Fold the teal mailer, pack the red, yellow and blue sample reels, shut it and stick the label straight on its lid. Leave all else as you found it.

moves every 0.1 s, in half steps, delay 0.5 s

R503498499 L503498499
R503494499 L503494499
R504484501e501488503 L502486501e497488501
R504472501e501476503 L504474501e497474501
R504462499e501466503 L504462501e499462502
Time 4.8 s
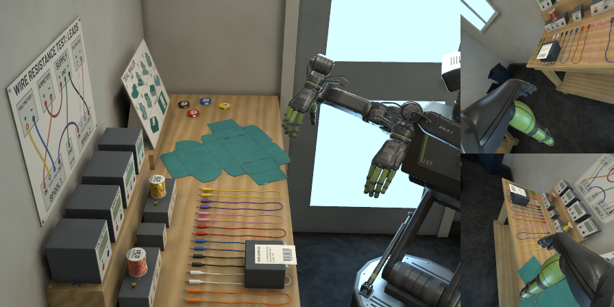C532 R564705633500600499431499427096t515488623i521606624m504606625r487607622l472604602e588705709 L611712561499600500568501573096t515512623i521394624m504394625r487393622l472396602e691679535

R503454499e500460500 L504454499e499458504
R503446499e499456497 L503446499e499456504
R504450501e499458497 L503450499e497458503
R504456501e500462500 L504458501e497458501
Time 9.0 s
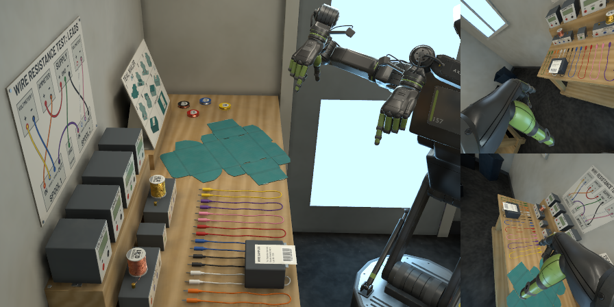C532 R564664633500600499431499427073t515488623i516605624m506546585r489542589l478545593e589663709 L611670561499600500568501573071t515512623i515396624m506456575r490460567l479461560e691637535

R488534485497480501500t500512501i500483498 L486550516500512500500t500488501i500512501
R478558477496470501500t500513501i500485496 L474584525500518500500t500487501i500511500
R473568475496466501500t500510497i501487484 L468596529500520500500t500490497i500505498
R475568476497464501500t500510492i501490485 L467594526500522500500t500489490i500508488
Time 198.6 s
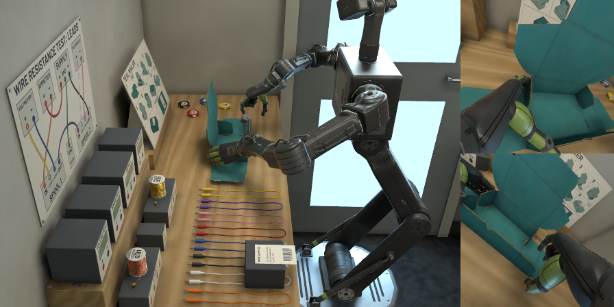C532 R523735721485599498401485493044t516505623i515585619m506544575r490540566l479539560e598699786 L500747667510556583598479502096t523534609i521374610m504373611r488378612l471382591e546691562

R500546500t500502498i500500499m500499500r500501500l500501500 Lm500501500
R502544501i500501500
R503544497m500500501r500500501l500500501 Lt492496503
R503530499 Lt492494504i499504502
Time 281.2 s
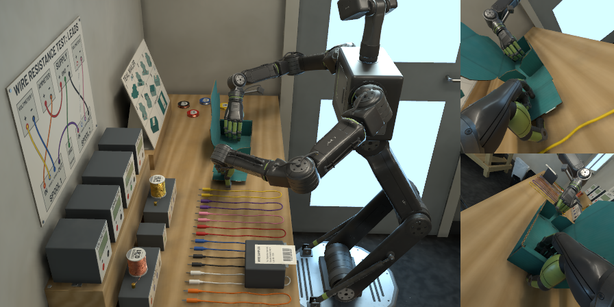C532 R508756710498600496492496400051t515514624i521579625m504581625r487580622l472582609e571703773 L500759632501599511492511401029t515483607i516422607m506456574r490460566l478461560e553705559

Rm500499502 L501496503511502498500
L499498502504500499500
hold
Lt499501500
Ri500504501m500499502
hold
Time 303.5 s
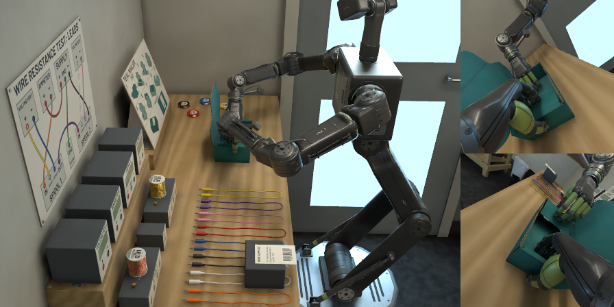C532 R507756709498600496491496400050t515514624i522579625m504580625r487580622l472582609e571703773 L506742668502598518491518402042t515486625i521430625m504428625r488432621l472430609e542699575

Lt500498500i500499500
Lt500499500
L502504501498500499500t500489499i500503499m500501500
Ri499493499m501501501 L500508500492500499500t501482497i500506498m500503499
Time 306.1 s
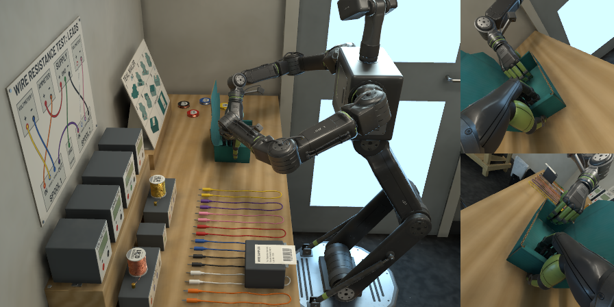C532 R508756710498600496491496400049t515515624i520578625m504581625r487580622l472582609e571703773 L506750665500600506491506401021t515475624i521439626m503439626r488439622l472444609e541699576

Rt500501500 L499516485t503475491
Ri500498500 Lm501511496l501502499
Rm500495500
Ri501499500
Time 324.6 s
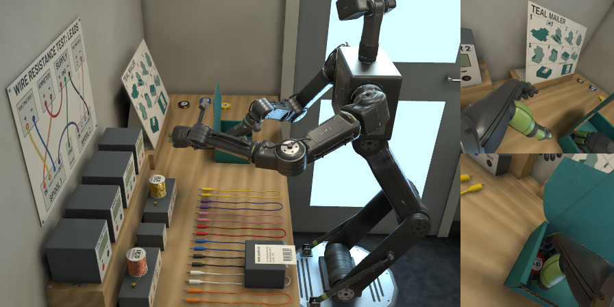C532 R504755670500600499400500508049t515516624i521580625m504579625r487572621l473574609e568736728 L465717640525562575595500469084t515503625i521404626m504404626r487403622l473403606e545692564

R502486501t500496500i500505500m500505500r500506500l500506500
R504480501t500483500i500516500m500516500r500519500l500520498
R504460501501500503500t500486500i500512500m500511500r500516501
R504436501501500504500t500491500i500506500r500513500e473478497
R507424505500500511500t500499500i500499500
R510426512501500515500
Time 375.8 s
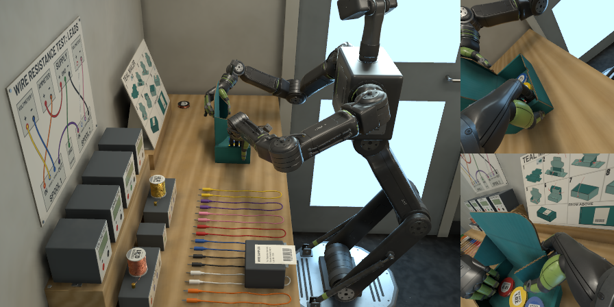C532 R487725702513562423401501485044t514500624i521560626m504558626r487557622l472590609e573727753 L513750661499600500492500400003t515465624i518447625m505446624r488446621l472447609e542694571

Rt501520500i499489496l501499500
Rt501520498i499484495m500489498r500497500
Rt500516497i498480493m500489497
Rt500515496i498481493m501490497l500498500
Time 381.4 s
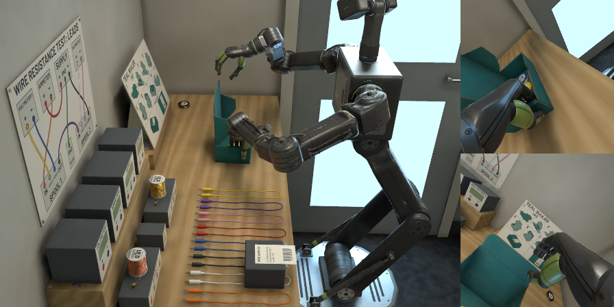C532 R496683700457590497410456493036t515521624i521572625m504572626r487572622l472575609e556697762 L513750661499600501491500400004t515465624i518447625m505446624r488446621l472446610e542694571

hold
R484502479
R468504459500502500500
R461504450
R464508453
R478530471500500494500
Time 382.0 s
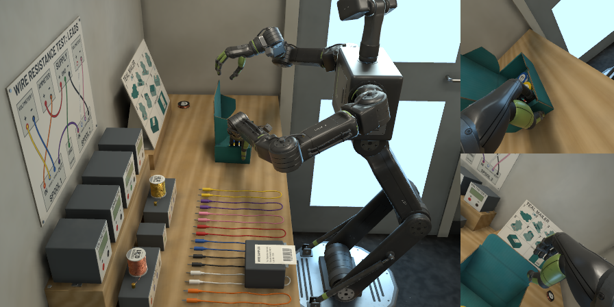C532 R496683700457590497410457493036t515521624i521572625m504572626r487572622l472575609e558691766 L513750661499600500491500400004t515465624i518447625m505446624r488446621l472446610e542694571

R493552491501500485500
R498556499502500482500
R500546500502500484500e503508499
R501524498501500492500
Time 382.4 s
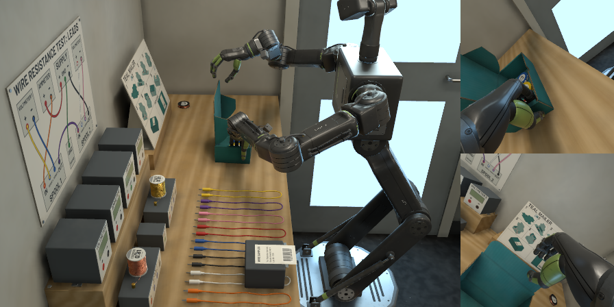C532 R491684693457590497410457493036t515521624i521572625m504572626r487572622l472575609e552691759 L513750661499600500491500400004t515465624i518447625m505446624r488446621l472446610e542694571

hold
hold
hold
hold
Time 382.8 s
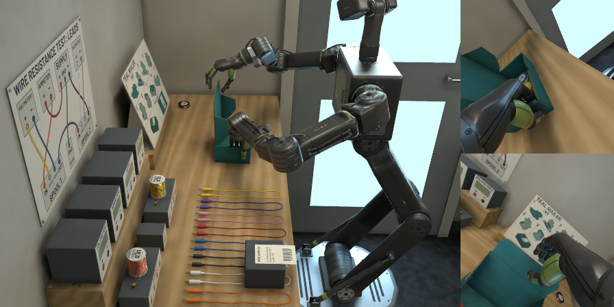C532 R488694690466594498406465493036t515521624i521572625m504572626r487572622l472575609e551694756 L513750661499600500491500400004t515465624i518447625m505446624r488446621l472446610e542694571

hold
R500500500
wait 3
Rt500504500i500496500m500494500r500495500l500495500
hold
R500498500t500504500i500496500m500494499r500495500l500495500
Rt500504500i500496500m500494499r500494500l500495500
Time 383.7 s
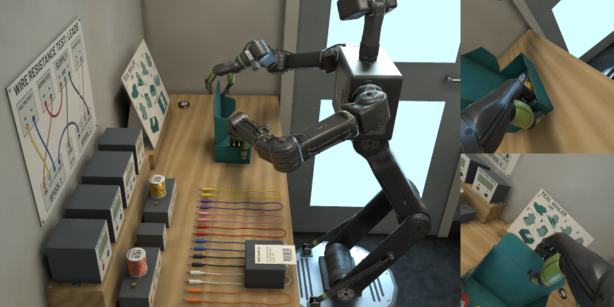C532 R488697690469595498405469493036t515521624i521572625m504572626r487572622l472575609e551695756 L513750661499600501491500400004t515465624i518447625m505446624r488446621l472446610e542694571

Rt500504500i500496500m500495500r500495500l500495500
Rt500504500i500496500m500496500r500494500l500494500
Rt500504500i500496500m500496500r500494500l500494500
Rt500504500i500496500m500495500r500494500l501494500
Rt500504500i500496500r500494500l501494500
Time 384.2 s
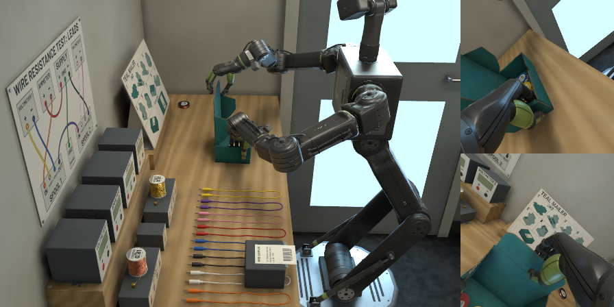C532 R488697690469595498405469493026t515525624i521568625m504566625r487567622l472570609e551695756 L513750661499600501491500400004t515465624i518447625m505446624r488446621l472446610e542694571

Rt500504500i500496500m500495500r500494500l500494500
Rt500504500i500496500m500495500r500494500l500494500
Rt500504500i500495500m500495500
Rt499505500i500495500m500496500
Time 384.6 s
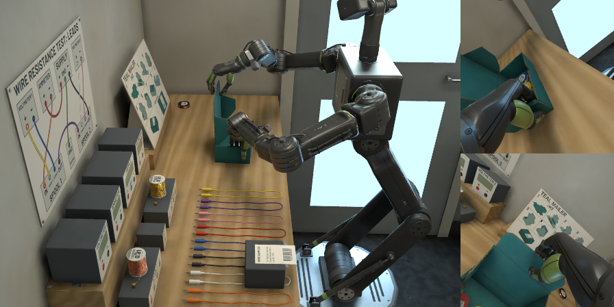C532 R488697690469595498405469493016t515530624i521563625m504560625r487559622l472562609e551695756 L513750661499600501491500400004t515465624i518447625m505446624r488446621l472446610e542694571

Rt499505500i500495500l500499500
Rt499500500i500495500m500499500
Rt501508497i500496498m500497498r500497500l500496500
Rt502516493i499492496m500495497
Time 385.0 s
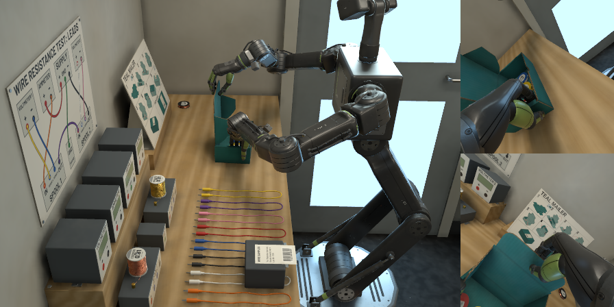C532 R488697690469595498405469493006t516535624i521558625m504554625r487552622l472555609e551695756 L513750661499600501491500400004t515465624i518447625m505446624r488446621l472446610e542694571

Rt503524490i499490495m500494497
Rt502522491r501496498
Ri499489495r501495498l501499499
Rm501494497
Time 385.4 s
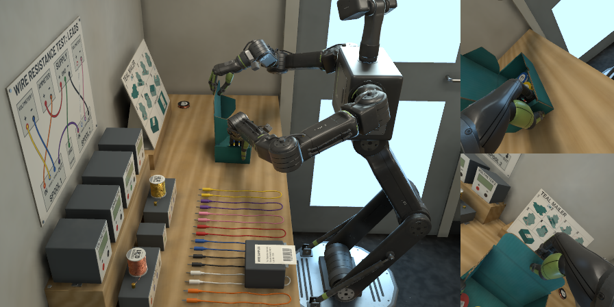C532 R488697690469595498405469493001t515537625i521554626m504552626r487551622l472553609e551695756 L513750661499600501491500400004t515465624i518447625m505446624r488446621l472446610e542694571

hold
Rr501497498
R504498499500502506500
R513500498500502519500
R518502498498500529500
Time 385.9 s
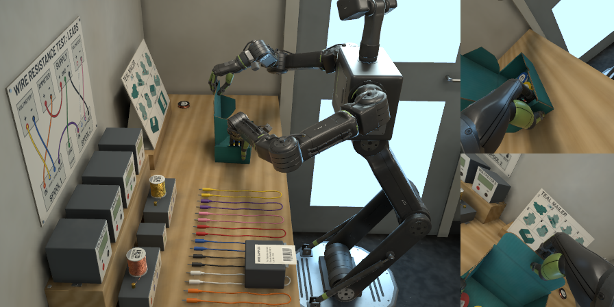C532 R488697690469595498405469493000t515539624i520553625m504551625r487548622l472550609e551695756 L513750661499600501491500400004t515465624i518447625m505446624r488446621l472446610e542694571

R520502499497500533500
R518504498497500531500
R516504497497500527500
R513504498498500523500
R511506498498500523500
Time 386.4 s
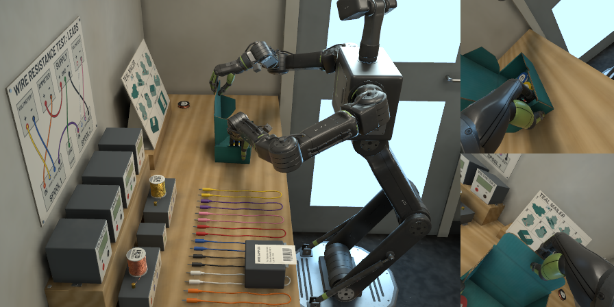C532 R488697690463593498407463493000t515539624i520553625m504551625r487549622l472550609e552696757 L513750661499600501491500400004t515465624i518447625m505446624r488446621l472446610e542694571

R514512497497502527500
R518518498496502530500e536534513
R516526497496500535500e542538513
R507536498495500537500e546546508
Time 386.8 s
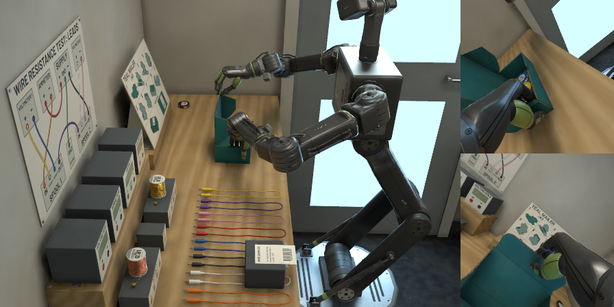C532 R491698690443582496418443494000t515539624i520553625m504551625r487549622l472551609e558702761 L513751661499600500491500400004t515465624i518447625m505446624r488446621l472446610e542694571

R501542498495500532500t502519492r501494497l500498499
R494544500498500525500 L501518496499498497500
R490542499497502520500
R489538500497502520500 L502520494
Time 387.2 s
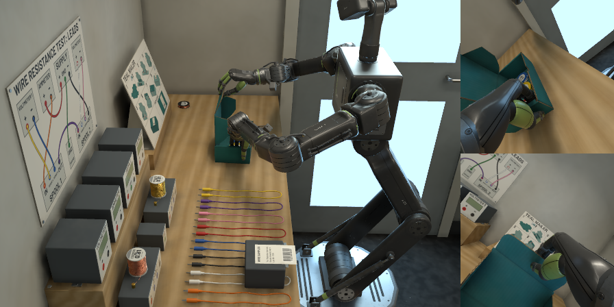C532 R493699690428569495431427495000t515540624i520554625m504551625r487550622l472551609e564708764 L513751661499600500491500400004t515465624i518447625m505446624r488446621l472446610e542694571

R490536499496500522500
R489536500496500524500i500490496l501500500
R489536500496500524500e513522488
R487536500498500525500i500492497e507518486
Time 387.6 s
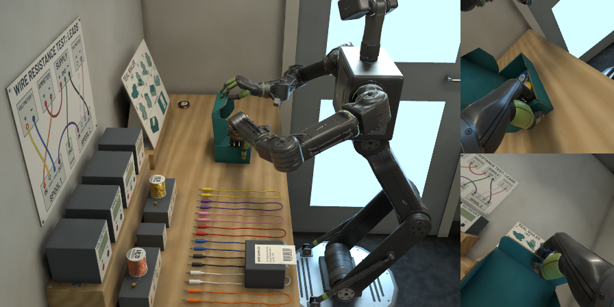C532 R494703690412548494452412496000t515540623i520554625m504552625r487550622l472550609e573716765 L513750661499600500491500400004t515465624i518447625m505446624r488446621l472446610e542694571

R490530499498500518500
hold
hold
hold
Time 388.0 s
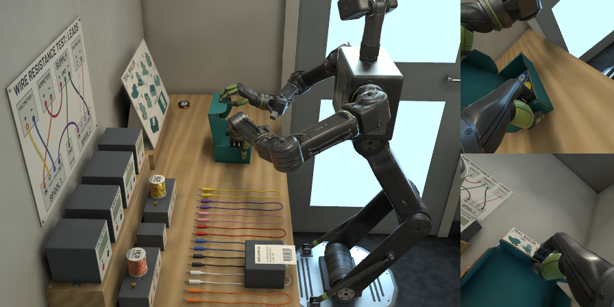C532 R493708690405531494469405498000t514539624i520552624m504552625r486550622l472550609e578722763 L513750661499600500491500400004t515465624i518447625m505446624r488446621l472446610e542694571

R498506499499498491500t502511496i500496498m500496498r501496498
R501498498498498487500t500499500i500499500m500499500r500499500
R505492498499500480500t500498500i500502500m500502500r500502500l500502500
R505486498500500477500t500496500i500504500m500505500r500504500l500505500
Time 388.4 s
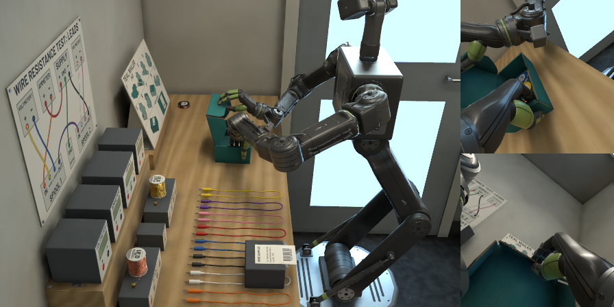C532 R492710690401516494484401498000t514539624i521553625m504553626r486551622l473550609e579725761 L513750661499600500491500400004t515465624i518447625m505446624r488446621l472446610e542694571

R505484498501500475500t500491500i500511501m500513500r499514499l499513501
R507482498501500475500t501479500i500525500m501526499r501526499l499523501
R510478495501500475500t501478500i499525499m501521499r501530498l499523501
R512474491503500473500i500519499m500515500r502517499
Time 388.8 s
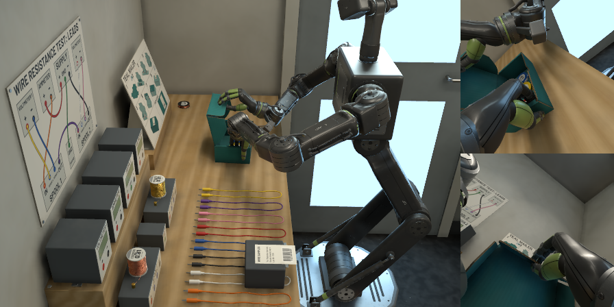C532 R492710690402519494481402498000t514538624i521553625m504553625r486552622l473550609e579724762 L513750661499600500491500400004t515465624i518447625m505446624r488446621l472446610e542694571

R512472490503500473500i500507500r501506500l501511499e467476499
R512474490501500473500i501500501l500508499
R512476490502500471500
R513478488502500471500i500499500r500499500l500502500
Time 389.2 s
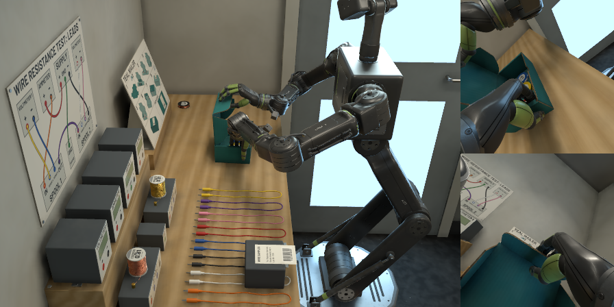C532 R494707690407536494464407498024t514527624i521566626m504567626r486566622l472564610e578722764 L513750661499600500491500400004t515465624i518447625m505446624r488446621l472446610e542694571

R515478488503500473500 L502518494
R515480488502500475500
R509488493502500484500
R503494497
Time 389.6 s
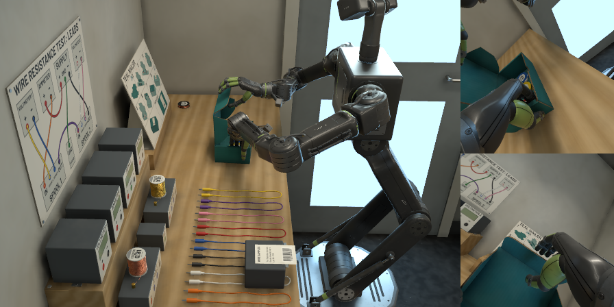C532 R497703688416554494446416497056t515512624i521583625m504582626r487584621l473583609e571717763 L513750661499600500491500400004t515465624i518447625m505446624r488446621l472446610e542694571

R501498498
hold
R500496500501500498500 Lt503477492i501513495m500506498r500502499l501502499
R503486499501500490500 L502514494t501492498i501504499m500502499r500501500l500501500
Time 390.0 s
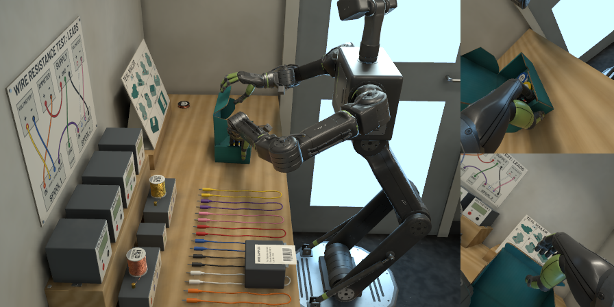C532 R500699686427569495432427495056t515511624i521582625m504582626r487583621l473585609e563713759 L513750661499600500491500400004t515465624i518447625m505446624r488446621l472446610e542694571

R506474496500500483500 L502510494t500501500i500499500m500499500r500499500l500499500
R509470493501500479500 L502506494t500503500i499497500m500497500r500497500l500498500
R506468494502500475500e461462478 L502500494t500505500i499495500m500495500r500496500l501497500
R493466502504500472500e464456483 L503492497t500514500i500483500m500488500r499483501l500478499
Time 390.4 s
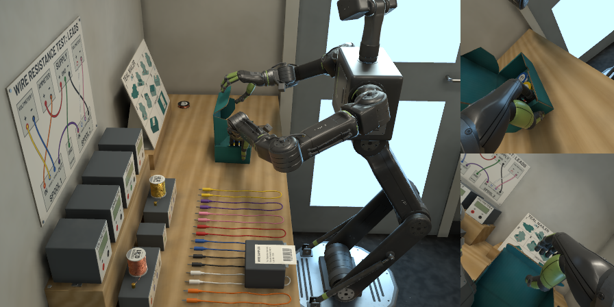C532 R501698685431572495428431495056t515511624i521582625m504582626r487583621l473585609e562712758 L513750661499600500491500400004t515465624i518447625m505446624r488446621l472446610e542694571

R481466510503500467500e467454484 L503484497502500501500t500510500i502483499m500484500r500487500l501478499
R476478515503500463500 L505468491513502500500i502489500m500489500l501487499
R475492517502500465500 L505452485522502497500t500501500i502497500r501497499l500498500
R485498507501500479500 L505446485525502496500r500498500l499502500
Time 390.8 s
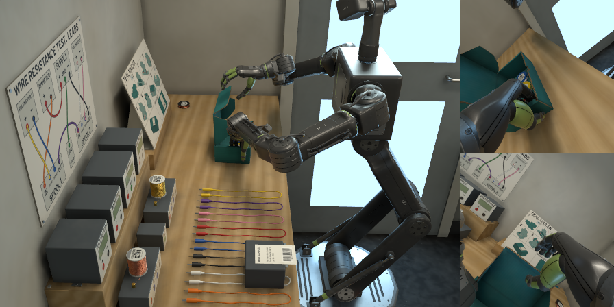C532 R502694685441581496419441494056t515511624i521582625m504582626r487583621l473585609e557708755 L513751661500600500492500400009t515468624i518444625m505443625r487443621l472444610e542694571

L505446485524500498500i501501500
L507448487524500498500t500499500
L505452485522500497500
L493464466511496498500e520490467
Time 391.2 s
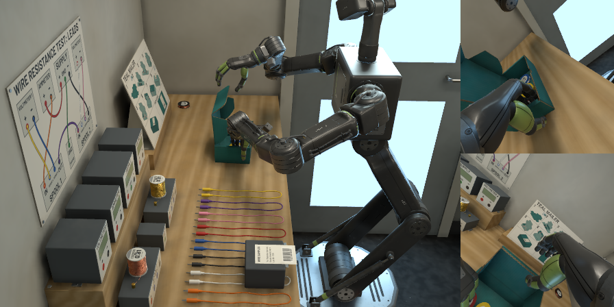C532 R498689687464593498407464493056t515511624i521582625m504582626r487583621l473585609e550699751 L514746660500600506491506401035t515478624i519428625m504428625r487430622l473424609e543694568

R502498501 L482476445500490500500
L477482434496488501500
L474484437496490499500
L453490460495496496500
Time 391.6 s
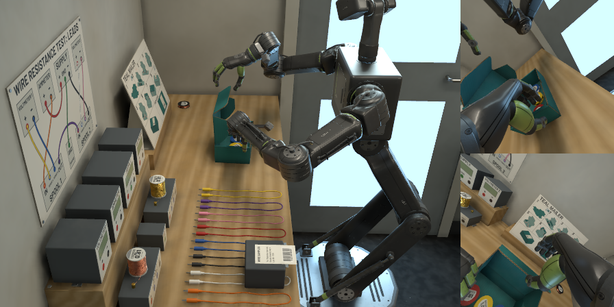C532 R497689688470595498405470493056t515511624i521582625m504582626r487583621l473585609e548697750 L515735657502597524491524403035t515478624i521428625m504428625r487428622l472426609e548695560

L431498486493502495500
L419504501494504494500
L418504503494504494500e452492568
L425504509493506495500e451488578
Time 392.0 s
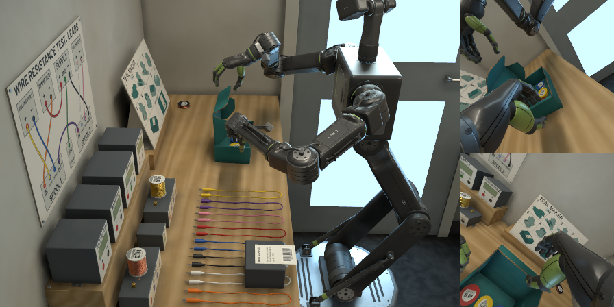C532 R497689688470595498405470493056t515511624i521582625m504582626r487583621l473585609e548697750 L510730645500597525497525403034t515478624i521429625m504428625r487428622l472426609e553692553

L432508518495508496500e453488589
L441510521495508496500
L446508519495508496500
L461506514496506499500
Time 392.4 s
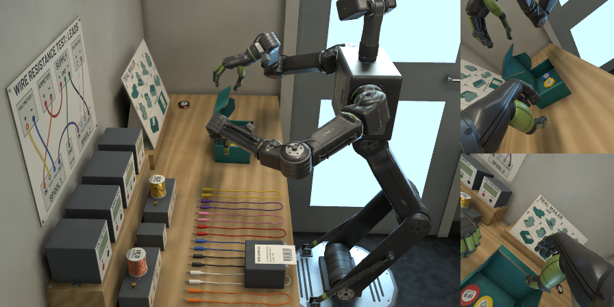C532 R497689688470595498405470493056t515511624i521582625m504582626r487583621l473585609e548697750 L495730642505598521498522402034t515478624i521429625m504428625r487428622l472426609e548692559

L483500507
L498498499498500499500
hold
hold
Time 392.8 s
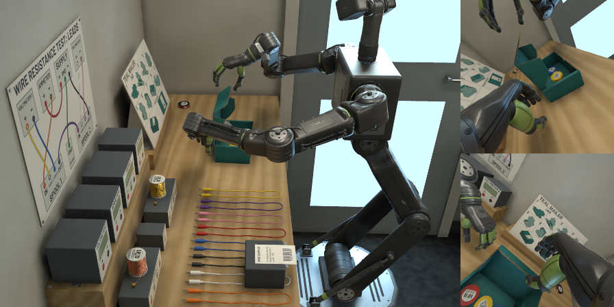C532 R497689688470595498405470493056t515511624i521582625m504582626r487583621l473585609e548697750 L480732645511598517492518402034t515478624i521429625m504428625r487428622l472426609e538689577

hold
hold
L504498499
R504498501 L507496498
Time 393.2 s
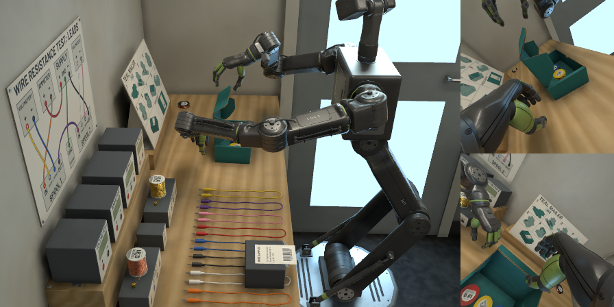C532 R497689688470595498405469493056t515511624i521582625m504582626r487583621l473585609e548697750 L476733646513598516490517402034t515478624i521429625m504428625r487428622l472426609e534687589

hold
hold
L504498499
hold
R498500499t500505500i500495500m500495500r500495500l500495500
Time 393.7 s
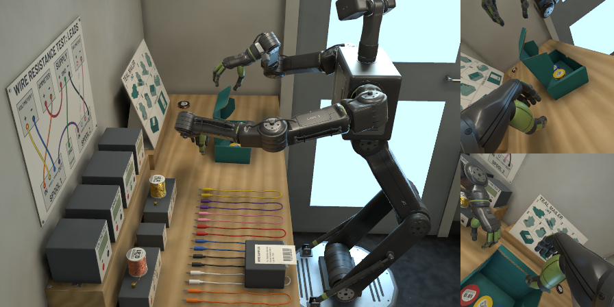C532 R497689688470595498405470493056t515511624i521582625m504582626r487583621l473585609e548697750 L477733646512598516490517402034t515478624i521429625m504428625r487428622l472426609e534687589

R479508494501500492500
R458518492501498485500t500505500i500495500m500495500r500495500l500496500
R448522490502498484500t500507500i500497500l500498500
R453526489502498482500t500501500i500499500
R479528493502498475500t500506499i500496499m500498499
R508532496502500471500t500498500i501500500m500500499
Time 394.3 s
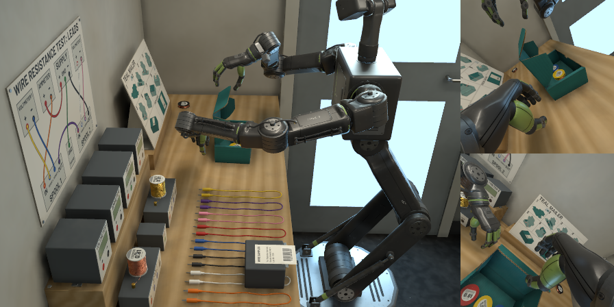C532 R497690688470595498405469493054t515512624i521581625m504581626r487582621l473583609e548697751 L477733646512598516491517402034t515478624i521429625m504428625r487428622l472426609e535687588

R520534499501500473500i500501500
R520536499502500475500m500501501e498494499
R520536499502500482500e500486511
R522536499502500488500t500498500
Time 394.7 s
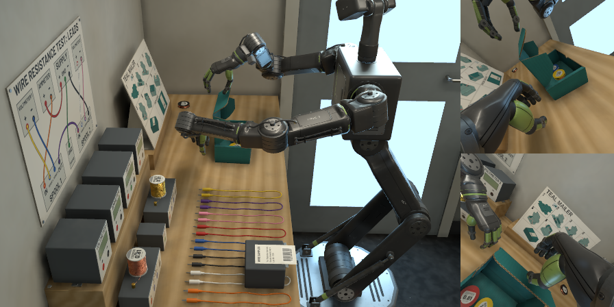C532 R487695686482598499402482492042t515519624i521576625m504576626r487577622l473579609e545696746 L477733646512598516491517402034t515478624i521429625m504428625r487428622l472426609e535687588

R528536499501500498500
R534534499499500508500t499499501 L504500508499500502500
R545534499498500518500 L507520541497498501500
R554536498498500529500t499501500 L510540572494498500500
